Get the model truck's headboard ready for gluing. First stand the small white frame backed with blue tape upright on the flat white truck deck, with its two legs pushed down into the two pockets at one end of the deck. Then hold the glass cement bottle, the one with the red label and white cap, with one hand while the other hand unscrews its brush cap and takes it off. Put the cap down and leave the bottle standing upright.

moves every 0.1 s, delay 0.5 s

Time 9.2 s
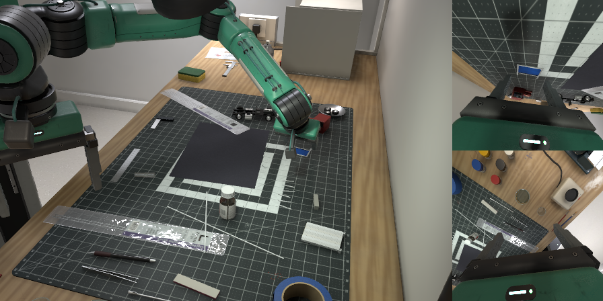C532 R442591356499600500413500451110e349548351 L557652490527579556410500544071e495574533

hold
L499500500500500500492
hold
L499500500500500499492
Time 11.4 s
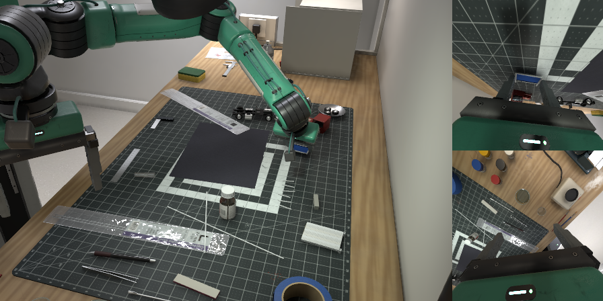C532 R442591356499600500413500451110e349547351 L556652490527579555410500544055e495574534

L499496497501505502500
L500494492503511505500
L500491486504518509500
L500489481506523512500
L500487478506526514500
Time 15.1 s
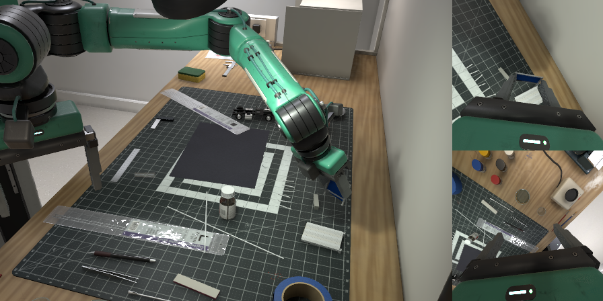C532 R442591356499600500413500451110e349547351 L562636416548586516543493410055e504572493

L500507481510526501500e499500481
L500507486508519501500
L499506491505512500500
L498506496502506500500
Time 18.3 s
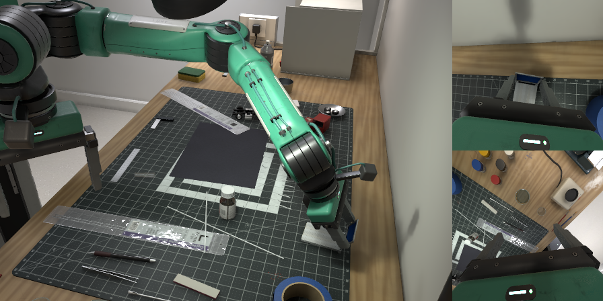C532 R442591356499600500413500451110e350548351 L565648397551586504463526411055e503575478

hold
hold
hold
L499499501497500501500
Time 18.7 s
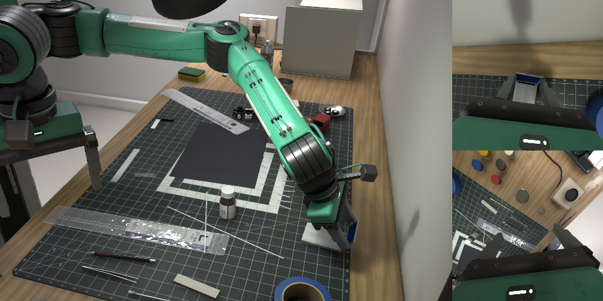C532 R442591356499600500413500451110e350548351 L566648396551586504463526411055e503575478

L500499502494500503500
L500500504492500504500
L500500503490500504500
L500500503490500504500
L500500503492500503500
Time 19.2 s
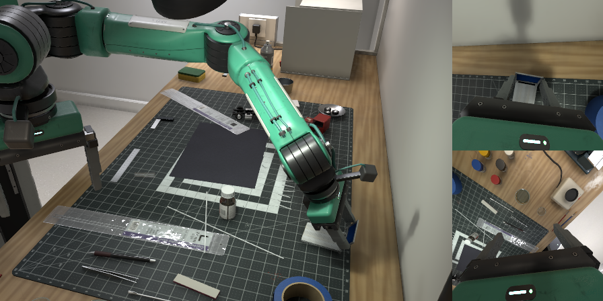C532 R442591356499600500413500451110e350548351 L565648396550586503462525411055e503575478

L499499502495500502500
hold
L499499500
hold
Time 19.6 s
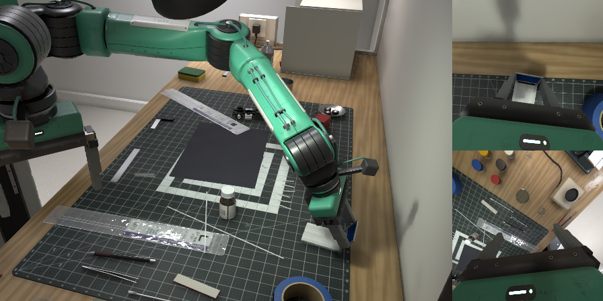C532 R442591356499600500413500451110e350548351 L566649397546589493462513408055e503576485

hold
hold
L499499501499500500500
L499499501497500501500
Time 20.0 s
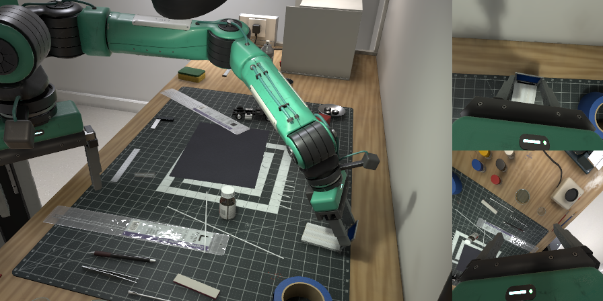C532 R442591356499600500413500451110e349548351 L566649398543589488461506408055e504577487

L500500501496501502500
L500500501496501502500
L499499501
L498499501499499500500
L499498502
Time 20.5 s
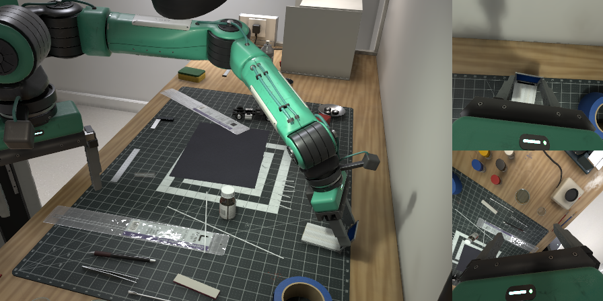C532 R442591356499600500413500451110e350548351 L566649398543589486461504408055e504577488

L499498502500499500500
L499499502500498500500
hold
hold
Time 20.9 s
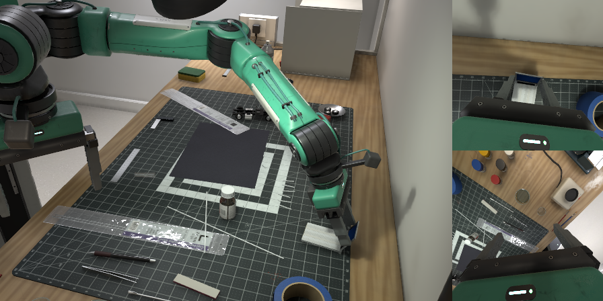C532 R442591356499600500413500451110e350548351 L566650398541589482461500408055e504577490

L499499501
hold
hold
hold
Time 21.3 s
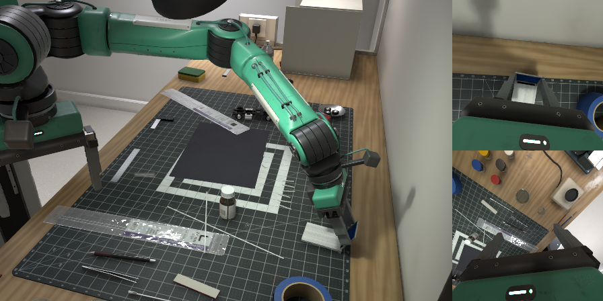C532 R442591356499600500413500451110e350548351 L566650398541589483463500407055e504577490

L499499501499500500500
hold
L499499500499500498500
L499499500499500497500
L498499500498500496500
L498499501498500496500
L498499501497500495500
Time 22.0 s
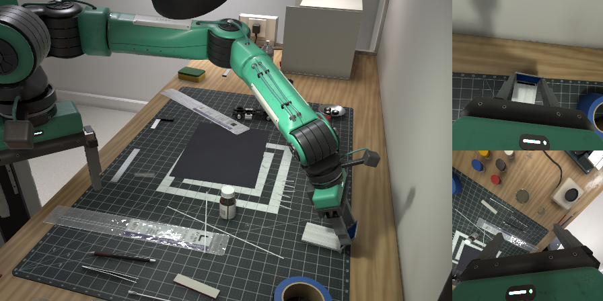C532 R442591356499600500413500451110e350548351 L566649399541589483463499407055e504577490

L498499501497500494500
L497499501497500493500
L497499501497500493500
L497500501497500493500
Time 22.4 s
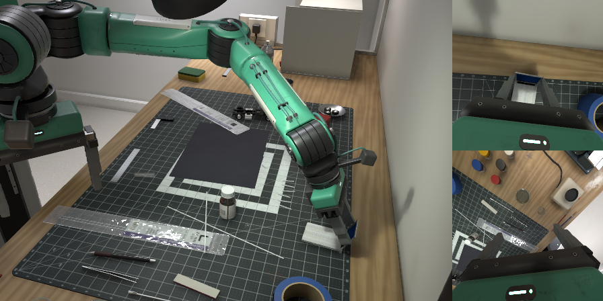C532 R442591356499600500413500451110e350548351 L566649399546587481463499407055e504578492

L497500501497500493500e500500501
L497500501496500492500
L497500501496500492500
L497500501497500492500
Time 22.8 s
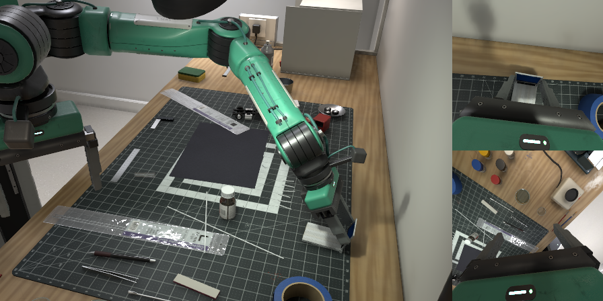C532 R442591356499600500413500451110e350548351 L566649399553582478463499407055e504578496

L497500501497500493500
L497500501497500493500
L497501501497500494500
L497500501497500494500
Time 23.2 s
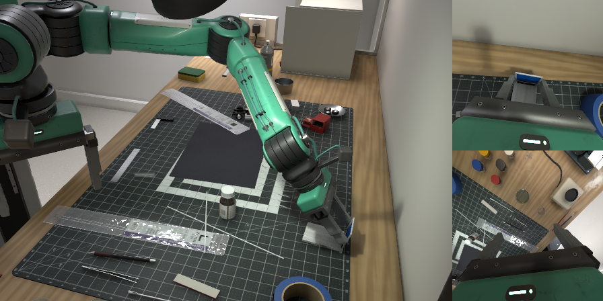C532 R442591356499600500413500451110e350547351 L565650399563573474462499407055e503578498

L497500501497500494500
L497500501498500495500
L498500500499500497500
L499500500
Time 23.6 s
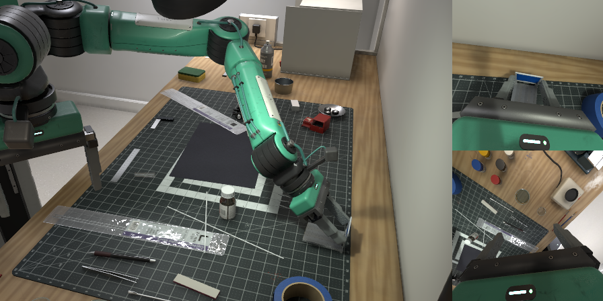C532 R442591356499600500413500451110e350547351 L564650400571564470462499407055e503580500

hold
hold
hold
L499499501500500500517
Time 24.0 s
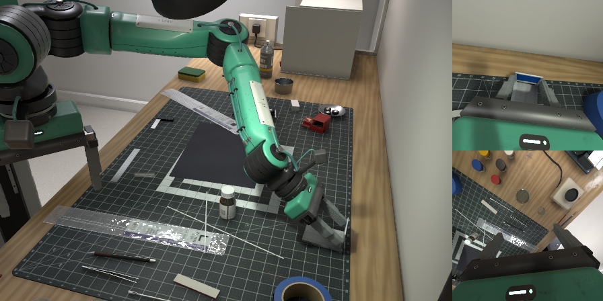C532 R442591356499600500413500451110e349547351 L564651400575559469462499408055e503581501

hold
hold
hold
hold
L499498500
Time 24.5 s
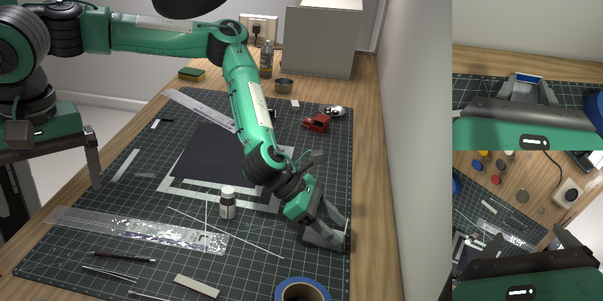C532 R442591356499600500413500451110e350547351 L564651400575558468462499407057e503581501

L499497500
L497493501
L495487502
L493479503
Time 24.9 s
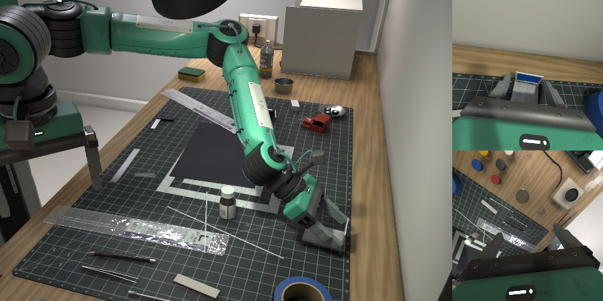C532 R442591356499600500413500451110e349547351 L564651400575558468462499407072e503581501

L491474503
L490472504
L491472504
L493477503
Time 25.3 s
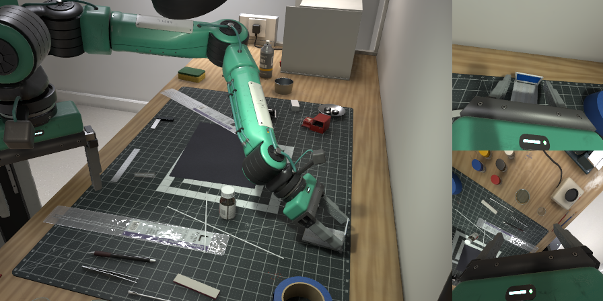C532 R442591356499600500413500451110e349547351 L563649400575558469462499407072e503580502

L494483503
L496491502
hold
hold
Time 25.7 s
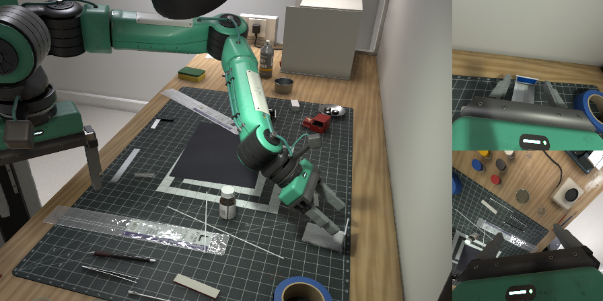C532 R442591356499600500413500451110e349547351 L560638401575558468462499408072e503577507

hold
R499501507500506500460 L491492503499500499500
R500505514500512500460 L482484506499499498500
R502512524500520499460 L471476511499499496500
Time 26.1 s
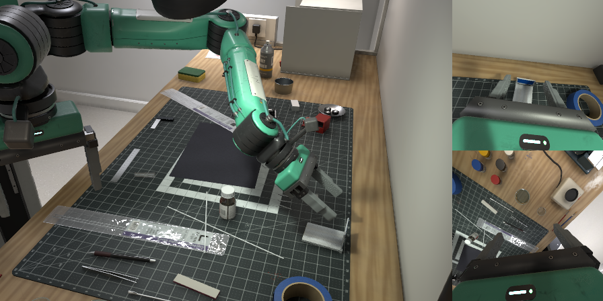C532 R442591356499600500413500451110e350547351 L558634402575558468462499408072e503576508

R503520530500526499474 L463472514499499495500
R503532534500530500500 L455472517498500494500
R504540534500531500500 L450477519498500494500
R504545531500528499500 L447486520498499494500
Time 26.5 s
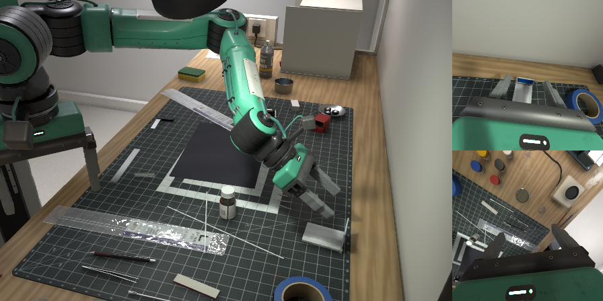C532 R443593359499600500409499458080e350548352 L555631403576557468462498407072e502576510

R503545528500524499500 L445495520497499493500e499498507
R501537520500518500500 L445506519497499493500e500501499
R500526514500513500500 L447515519498499493500e501508491
R500513507 L449526518499499493500
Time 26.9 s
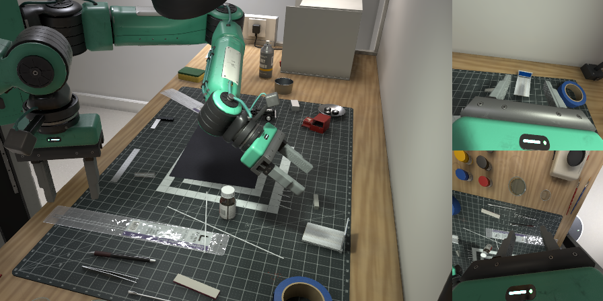C532 R445607374500600500400500503054e353552353 L535620411581549467463499407072e500574519

L452532517498499494500
L457535515498499495500
L462534513499499495500
L471528510499500496500
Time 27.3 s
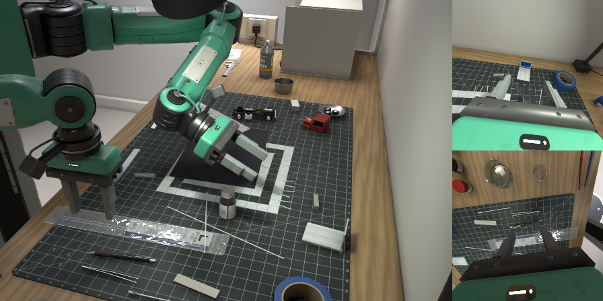C532 R446621381500600500403500526054e356559354 L515622418585541467464499407072e500575520

L480520508499500498500
L490510505
hold
hold
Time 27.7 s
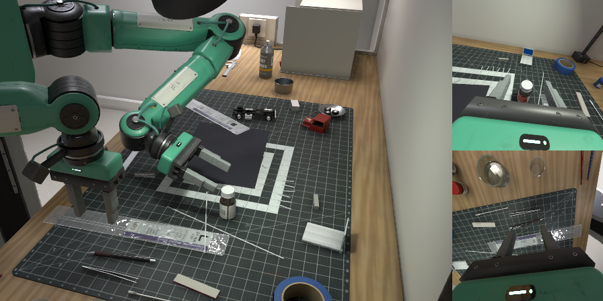C532 R446622382500600500404500527054e357560354 L496638425589532467465500406072e502583510

L499499500
hold
hold
hold
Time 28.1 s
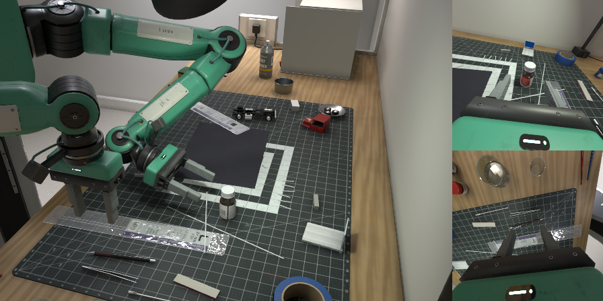C532 R446622382500600500404500527054e357560354 L492642426589531467465500406072e501588507

hold
R498499501
R498498501
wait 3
L502502499
L506505497500500499497
L511508495
L514510493
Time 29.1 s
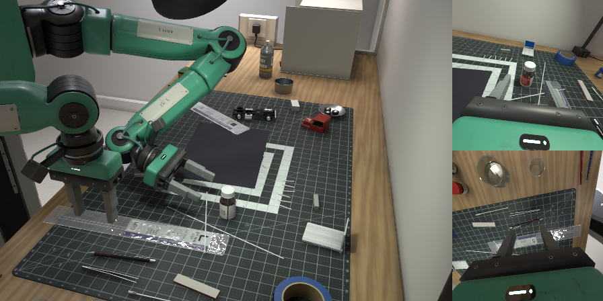C532 R446622382500600500404500527054e357559354 L492642426589531467465500406072e501588507

L515509493
L516508493500500500497e501497498
L515507494
R498499500 L513506495
L510504496
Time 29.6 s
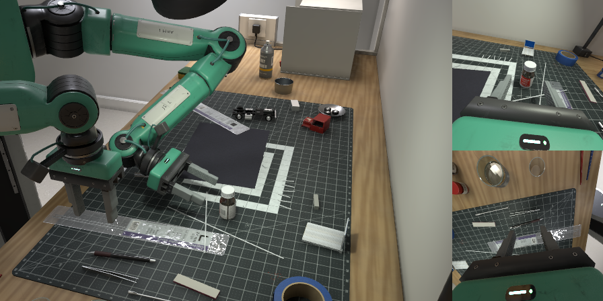C532 R446622382500600500404500527054e357560354 L496645424589531467465500406069e501588507

L507502497
L503500499
L500499500
hold
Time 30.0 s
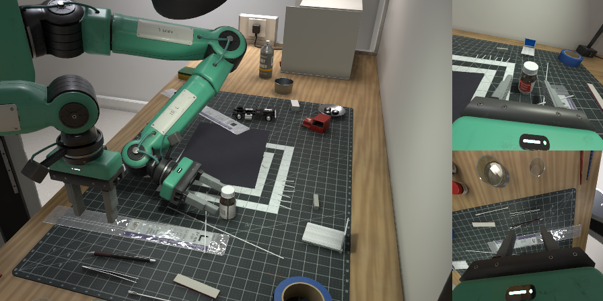C532 R446622382500600500404500527054e356560354 L503649422589531467465500406066e502587506

L499499500500500500492
hold
L499499501500500500492
hold
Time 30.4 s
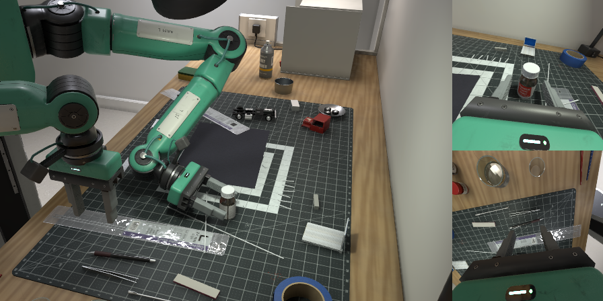C532 R445622382500600500404500527054e356560354 L506650421589531467465500406066e502587506

L498498500500500500492
L499498500
L499498500500500500492
hold
